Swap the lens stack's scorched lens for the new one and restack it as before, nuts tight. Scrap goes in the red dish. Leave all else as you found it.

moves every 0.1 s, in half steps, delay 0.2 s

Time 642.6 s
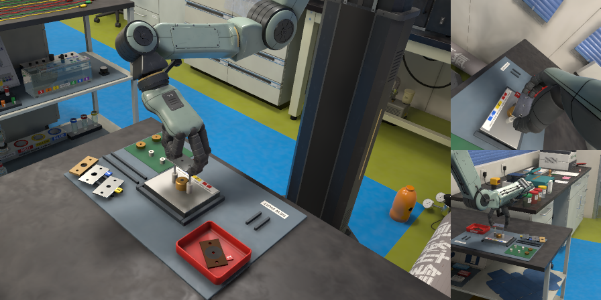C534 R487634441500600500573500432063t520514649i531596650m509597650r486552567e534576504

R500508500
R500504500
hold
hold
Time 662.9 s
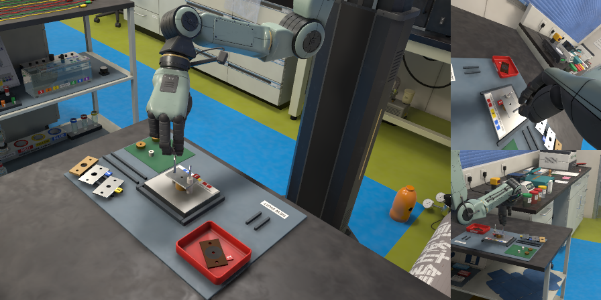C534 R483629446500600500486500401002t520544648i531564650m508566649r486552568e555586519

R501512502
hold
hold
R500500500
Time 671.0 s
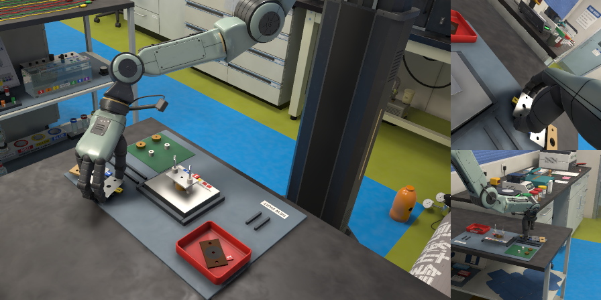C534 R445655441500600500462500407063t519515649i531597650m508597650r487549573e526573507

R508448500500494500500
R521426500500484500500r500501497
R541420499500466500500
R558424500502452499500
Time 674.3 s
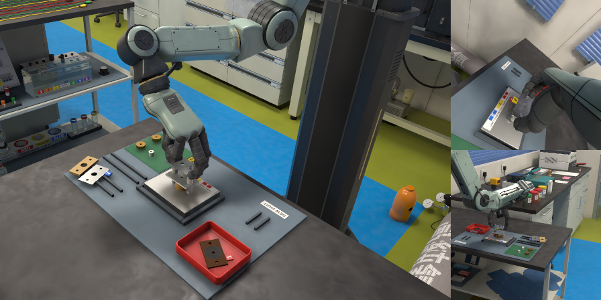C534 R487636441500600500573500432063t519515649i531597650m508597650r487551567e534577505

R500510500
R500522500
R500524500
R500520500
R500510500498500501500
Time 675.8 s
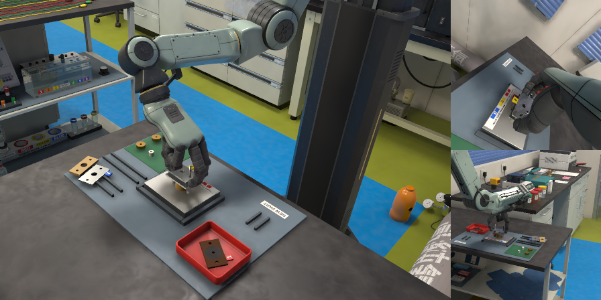C534 R487641441499600499573500432067t519513649i531598650m508599650r487551567e534577505

R502462499t500497500i500504500m500504500r500497507
R500452500m500502500r500497508
R500460500r500499507
R500474500r500500505
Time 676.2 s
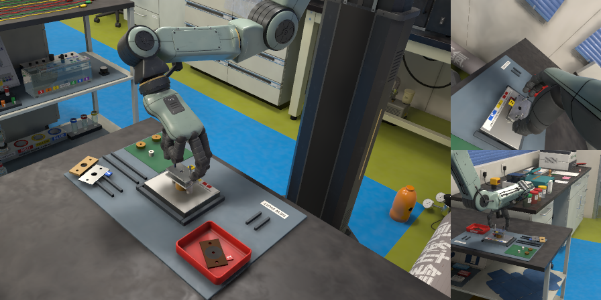C534 R487635441499600499573500432075t519509649i531603650m508603650r487549573e534577505

R500488500
Rr500500502
hold
hold
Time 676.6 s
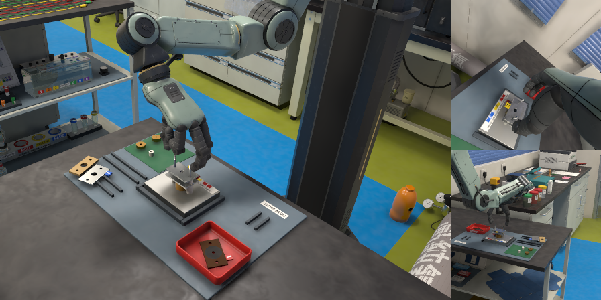C534 R487630441499600499573500432076t519509649i531603650m508603650r487548579e534577505

R497492505500506500500t500503500i500496500m500496500
R493484512500514500500t500507500i500493500m500493500
R483484530500532500500t500510500i500490500m500490500
R474490547499552498500t500511500i500490500m500490500
R467500559499566498500t500510500i500489500m500489500
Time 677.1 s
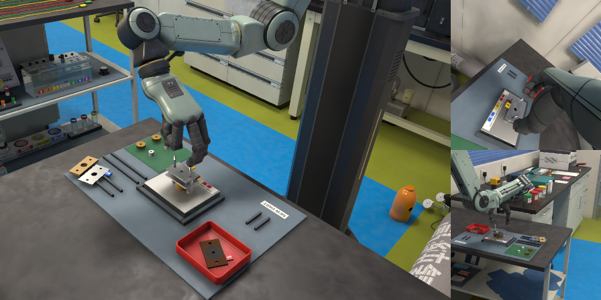C534 R486628443499600499567500426066t519513649i531598650m508598650r487548579e535577506

R464506564500572500500t500509500i500489500m500489500
R462514565500574500500t500509500i500489500m500489500
R462520565502572499500t500510500i500495500m500494500
R462526565502572499500t500504500i500496500m500496500
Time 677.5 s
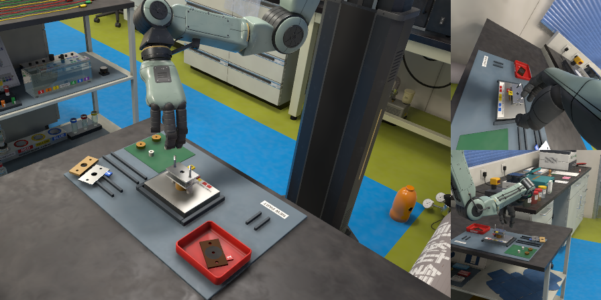C534 R478628456500600499522499402039t519526649i531584650m508584650r487548579e544583517

R461532563502572501500t500504500
R463542560502568501500t500502499i499497499m500497499
R468550555501562502500t501507498i499496499m500496498r500500498
R476558542502548501500t500501500i500499500m500499500r500500501
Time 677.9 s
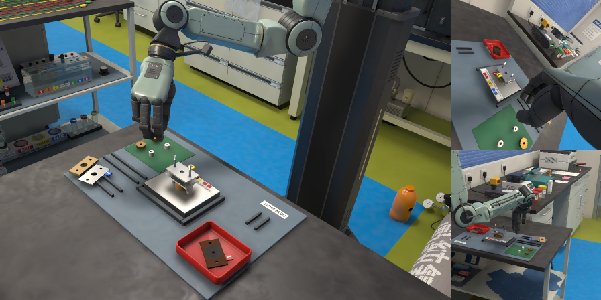C534 R470634470501600500467500406027t519533649i531578650m508578650r487548579e555587524

R485558527502530501500t500504499i500499500m500498500r500500499
R492546515502516501500t500507498i500497499m500497499r500500497
R497530505t500498500i500501500m500502500r500500501
R500514500m500503501r500500502
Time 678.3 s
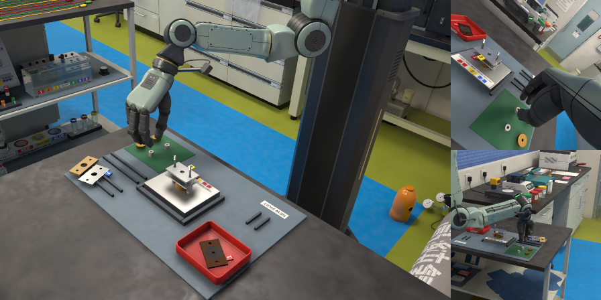C534 R465646478501600500439500420019t520537648i531576649m508575649r487548579e562588527

R502504499501500502500t500495502i500503501
hold
R500500500
R500504500t500502500i500499500m500498500
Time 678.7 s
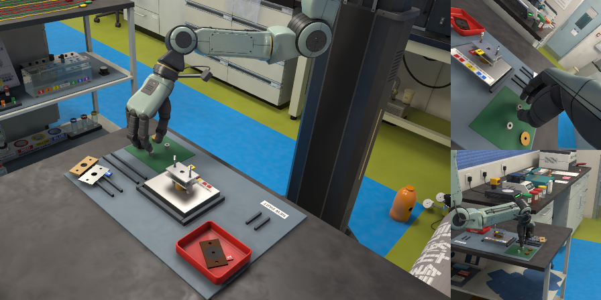C534 R465648479500600500438500421024t520535648i531577650m508577650r487548580e562588527

R499518498t500505500i500495500m500495500
R499530498t500506500m500495500
R499526498i500495500m500495500
R500516500t500504500i500495500m500495500
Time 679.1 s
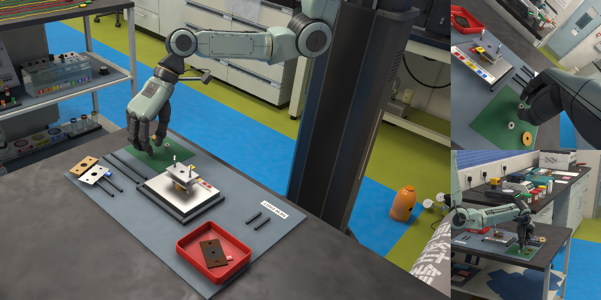C534 R465651478500600500438500421017t520538649i531575650m508574650r487548580e562588527

Rt500504500i500495500m500495500
Rt500504500i500495500m500495500
R500500500t500505500i500495500m500494500
Rt500501500i500499500m500499500
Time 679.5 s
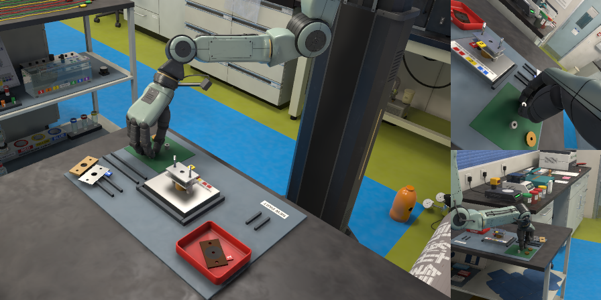C534 R465654478500600500438500421007t520543649i531569650m508568650r487548580e562588527

Rt500505498i499498499m500499499r500500499
Rt501510496i499497498m499497497r500500496
Rt501509497i499496498
Rt501508498i499495499m500495498r500500496
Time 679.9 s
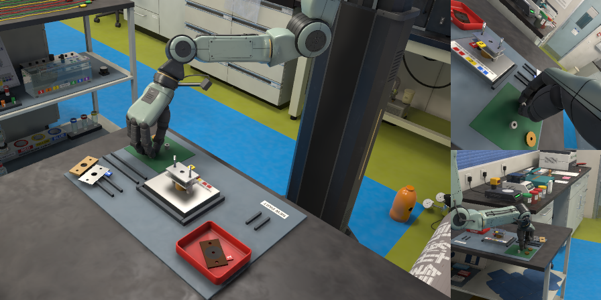C534 R465654478500600500438500421004t520544649i531567650m508567650r487548579e562588527

Rm500496499r500500497
Ri499495498r500500497
R500492500r500501497
R502478499
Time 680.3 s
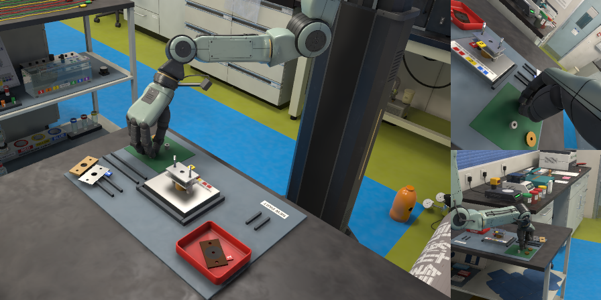C534 R465654478500600500438500421003t520545649i531567650m508566650r487549574e562588527

R504456493500498500500r500501497
R510438485500494500500
R523428464500488500500r500501497
R535426447500480500500
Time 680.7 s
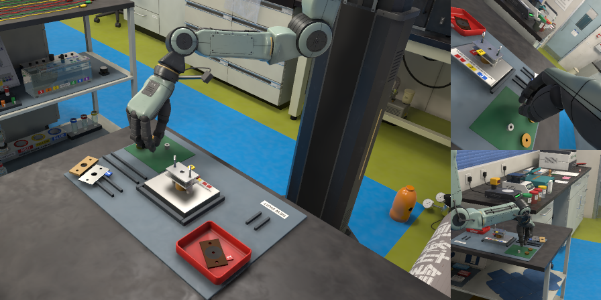C534 R465647477500600500439500421003t520545649i531567650m508566650r487550570e563588527

R544436434499476498500
R547448424499472498500r500501499
R552460419499470498500
R553470417499470498500
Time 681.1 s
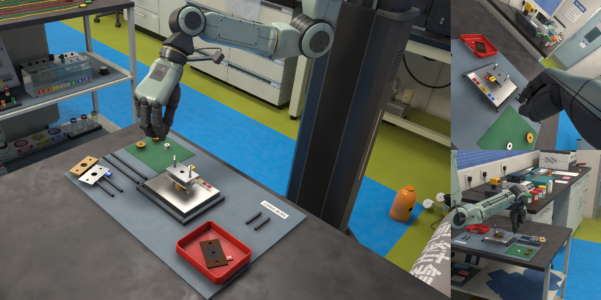C534 R474632465500600500452500412003t520545649i531567650m508566650r487551568e563588526

R553480417499470498500
R550488420498470499500
R545500431498474499500
R533510447498480499500
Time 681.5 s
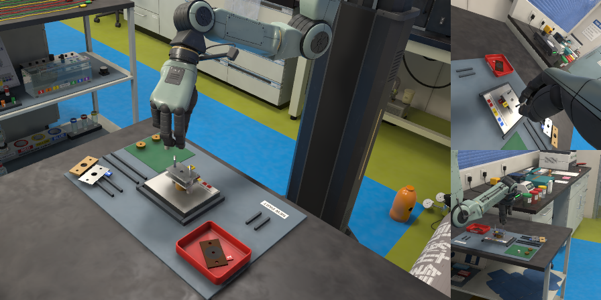C534 R485626447500600501473501404003t520545649i531567650m508566650r487551567e561587522

R520516467
R509518487500496500500
R503512497500498500500
hold
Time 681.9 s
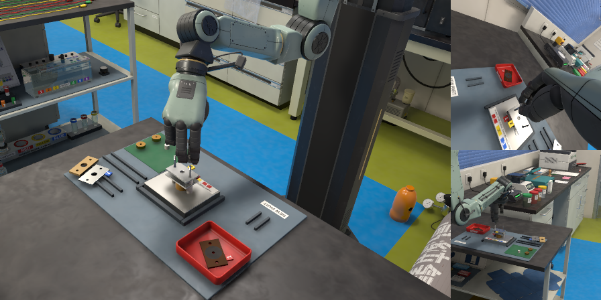C534 R492628437500600500485500401003t520545649i531567650m508566650r487551567e559587518

hold
hold
R499502502
R499506504
R499510504
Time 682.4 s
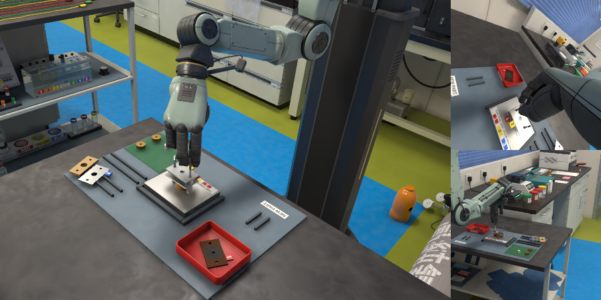C534 R492629437500600500486500401003t520545649i531567650m508566650r487551567e559587518

R501512502
R500508500
hold
hold
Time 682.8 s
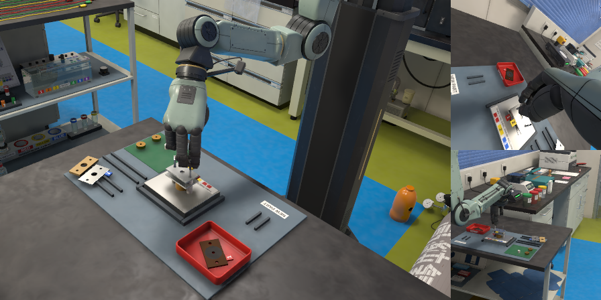C534 R492631438500600500486500401003t520545649i531567650m508566650r487551567e560587519

hold
R500506500
R500512500
R500512500
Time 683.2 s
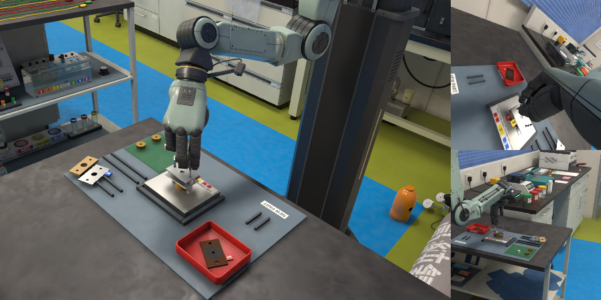C534 R492632438500600500486500401003t520545649i531567650m508566650r487551567e560587519

R500508500
hold
hold
hold
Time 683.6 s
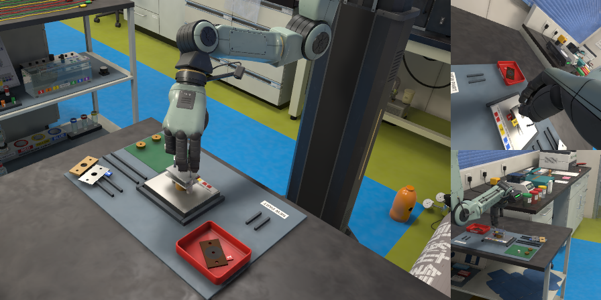C534 R492633438500600500486500401002t520545649i531567650m508565650r487551567e560587519

R499502498
R500500500
R503498503
R501498504
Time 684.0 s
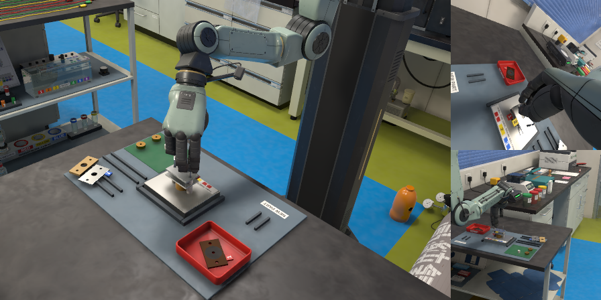C534 R492634438500600500486500401003t520545649i531567650m508566650r487551567e560587519

R499500502
R500500500
R503500497
hold
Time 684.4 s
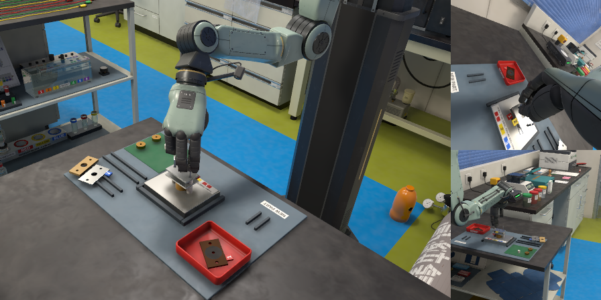C534 R492634438500600500486500401002t520545649i531567650m508566650r487551567e560587519

R501502502
hold
Rt501507498i499496499
R500500500
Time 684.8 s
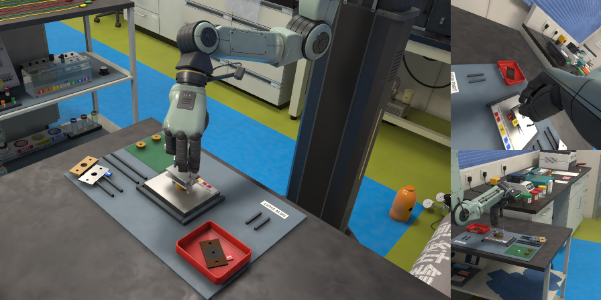C534 R492634438500600500486500401002t520545649i531567650m508566650r487551567e560587519

hold
R500502500t500505498m500497498r500500501
R500510500
R500516500r500499502
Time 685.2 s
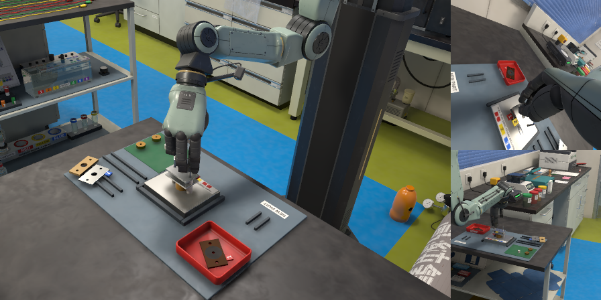C534 R492634438500600500486500401003t520545649i531568650m508566650r487551567e560587519

R501518502
R501516502t501507498m500497499
R500510500
hold
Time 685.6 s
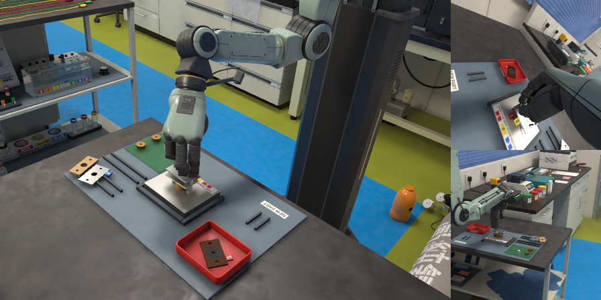C534 R492637438500600500486500401003t519545648i531567650m508566649r487551569e560587519

Rt501507498r500501499
hold
Rt501506499i499497499m500497499
Rt500502500i500499500m500499500r500499500
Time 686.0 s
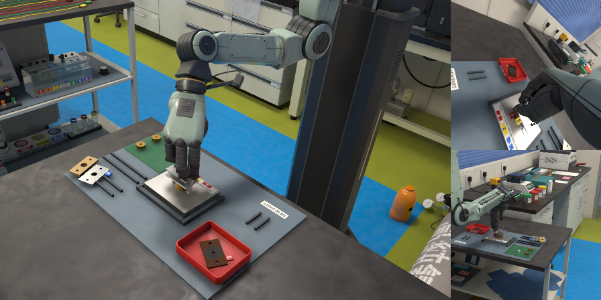C534 R492638438500600500486500401003t519545648i531567650m508566650r487551570e560587519

R500502500t500499500i500501500m500501500r500499501
hold
R500500500i500501500m500501500
Rt500499500i500501500m500501500
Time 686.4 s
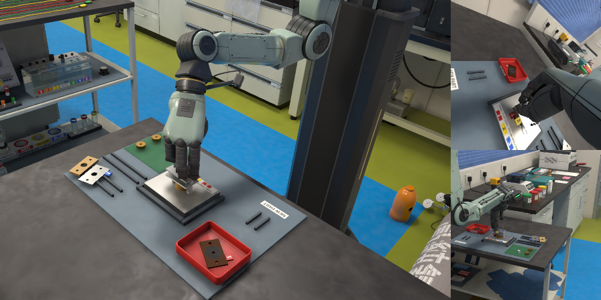C534 R492638438500600500486500401005t519544649i531568650m508567650r487551569e560587519

Rt500496500i500503500m500504500
Rt500492500i500508500m500509500r500499503
R502498501t500490500i500508500m500511500r500499506
R500492500t500494500m500506500r500499507
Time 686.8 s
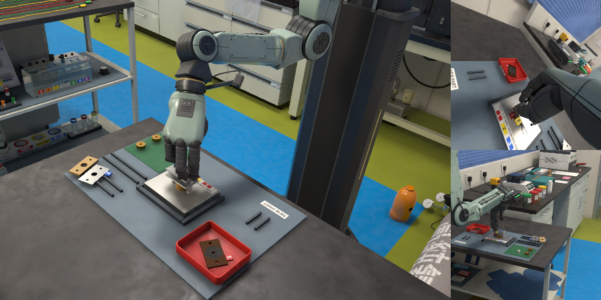C534 R492638438500600500486500401010t519541649i531571650m508570650r487550570e560587519

R500482500t500498500r500499506
R500470500r500499504
R500462500
R500458500r500500501
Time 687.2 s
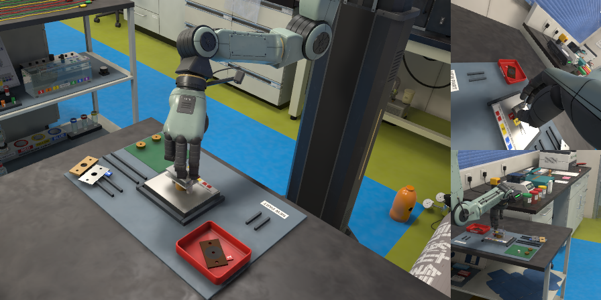C534 R492636438500600500486500401025t519534649i531578650m508578650r487549578e560587519

R499458504
R489466528
R479474558
R471488583
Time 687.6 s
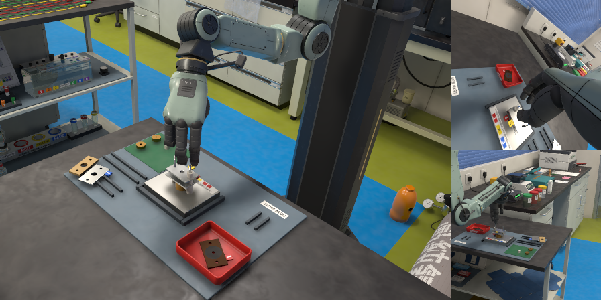C534 R492627438500600500486500401025t519534649i531578650m508578650r487548579e559587519

R466502595
R465516599
R465526599
R467536597
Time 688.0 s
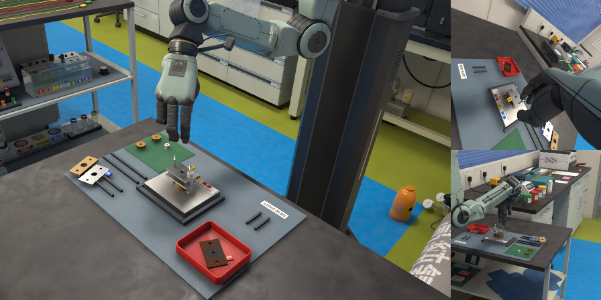C534 R485625457500600499486499401025t519534649i531578650m508578650r487548579e560587523

R468544592
R469554583
R474562570
R482564549
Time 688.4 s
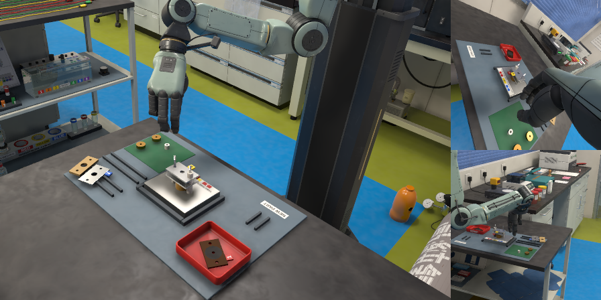C534 R477633478500600499486499401025t519534649i531578650m508578650r487548579e560588527

R490558530
R496542514
R499524502
R500510500
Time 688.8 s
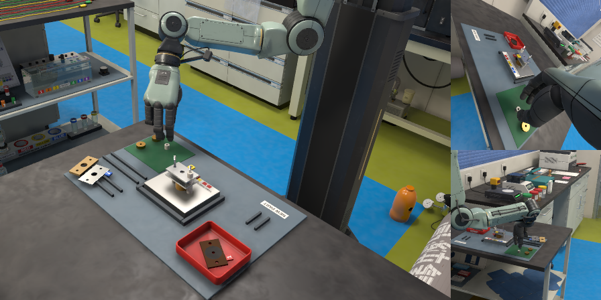C534 R474646488501600500486500401025t519534649i531578650m508578650r487548579e558587528

hold
hold
R499516496t500502500i500497500m500498500
R498532494t500505500i500494500m500495500
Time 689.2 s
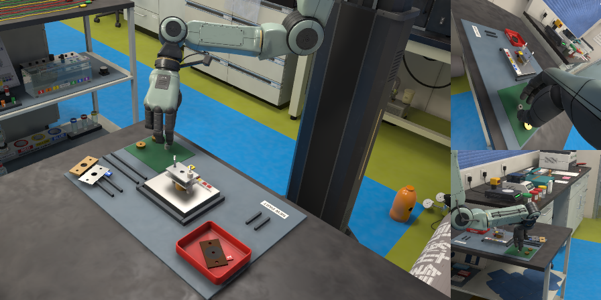C534 R474648488500600500486500401025t519534649i531578650m508578650r487548579e558587528

R499528498i500494500m500495500
R498516501t500504500i500494500m500495500
R500508500t500504500i500494500m500495500
Rt500504500i500494500m500495500
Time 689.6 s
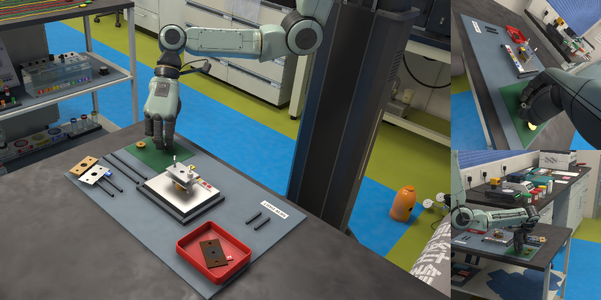C534 R473654488500600500486500401015t519538649i531572650m508573650r487548579e557587528

Rt500504500i500493500m500495500
R500500500t500504500i500494499m500495500
Rt500499500i500497499m500497500
Rt501504499i499498499m500499499
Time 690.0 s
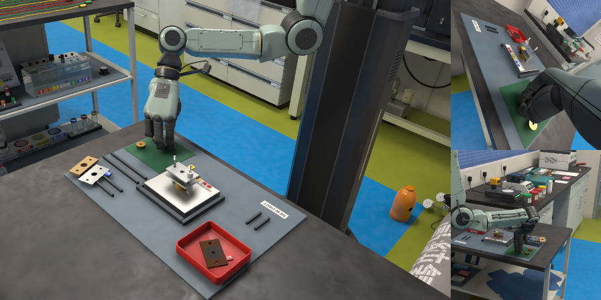C534 R473654488500600500486500401005t519542649i531565651m508567650r487548579e557587528

Rt501509497i499497499m500498498r500500497
Rt501510497r500500496
Ri499495498m500496498
Rr500500497
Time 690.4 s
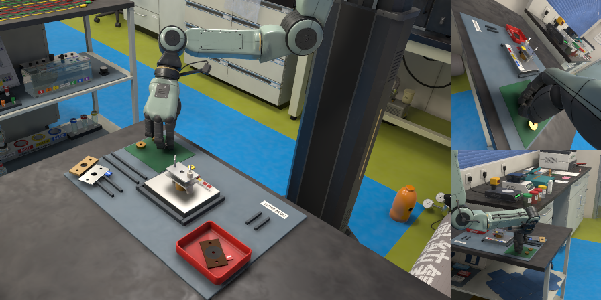C534 R473654488500600500486500401003t520543648i531564650m508567650r487549578e557587528

R500492500r500500497
R499478498r500500497
R502454491r500501497
R505432480
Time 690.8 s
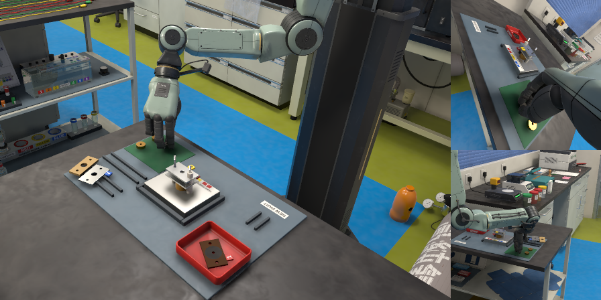C534 R473653488500600500486500401002t520544648i531563650m508567650r487549573e558587528

R508422456m499495498r500501497
R515424434
R518434414i499496499r500501497
R521448403
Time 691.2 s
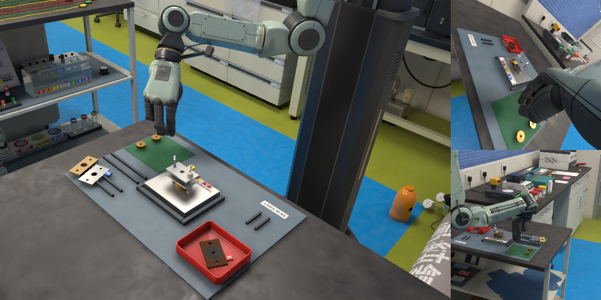C534 R474640482500600500486500401002t520544648i531563650m508566650r487550570e558587527

R521462398
R521474398
R519490414
R514504432
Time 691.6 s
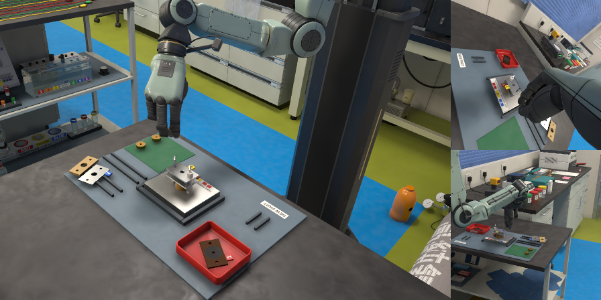C534 R480627459500600501486501401001t520544648i531562650m508566650r487551568e557587523

R509514458
R503516482t500507498r500501500
R501512496
hold
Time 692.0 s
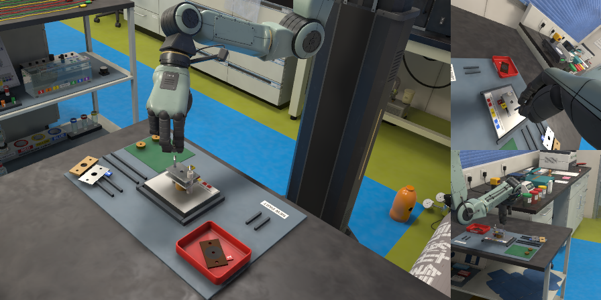C534 R483628446500600501486501401001t520544648i531562650m508566650r487551568e555586519

hold
hold
R501502502
R501506504
R502510501
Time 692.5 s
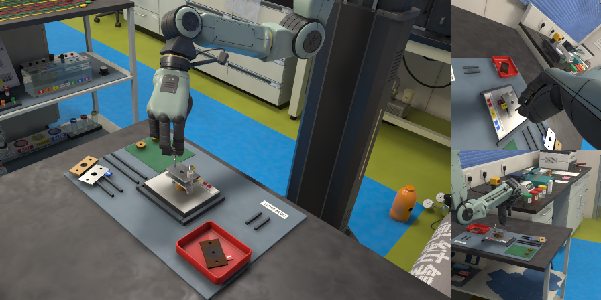C534 R483629446500600500486500401001t520544648i531562650m508566650r487551568e555586519

R502512501
R500508500
hold
R500500500
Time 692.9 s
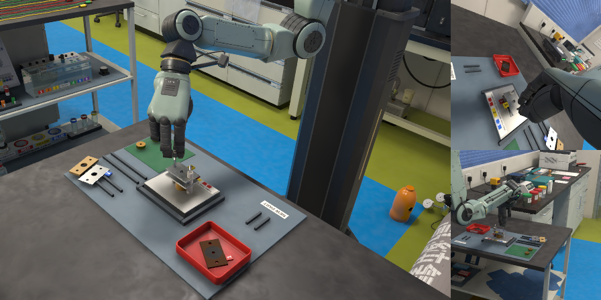C534 R483631446500600500486500401001t520544648i531562650m508566650r487551568e556586519

Rt499507498
hold
R500506500
R500510500
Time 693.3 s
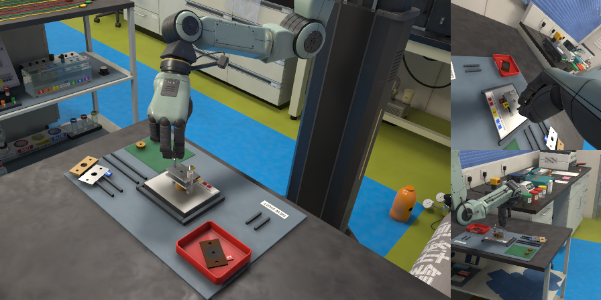C534 R483632446500600500486500401001t520544648i531562650m508566650r487551568e556586519

R500512500
R500510500
hold
hold
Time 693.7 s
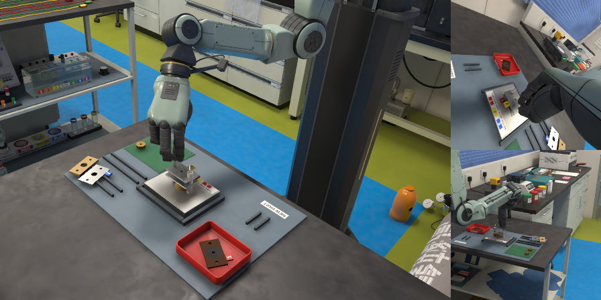C534 R483634446500600500486500401001t520544648i531562650m508566650r487551568e556586519

R499502498
hold
R501500502
R503498503
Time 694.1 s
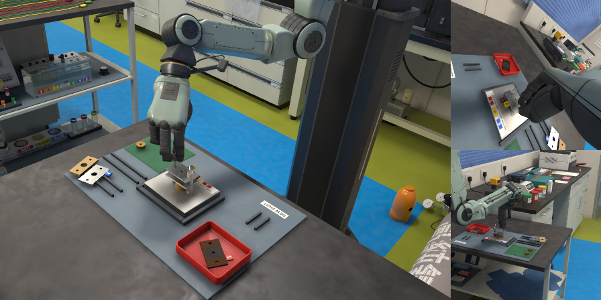C534 R483634446500600500486500401001t520544648i531562650m508566650r487551568e556586519

R501498504
R499500502
R499500498
R503500497
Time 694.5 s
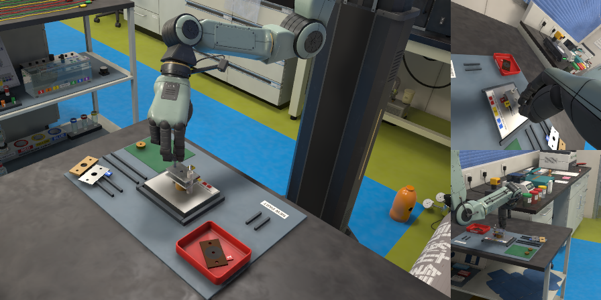C534 R483634446500600500486500401001t520545648i531562650m508566650r487551568e556586519

R502502499
R498502501
hold
hold
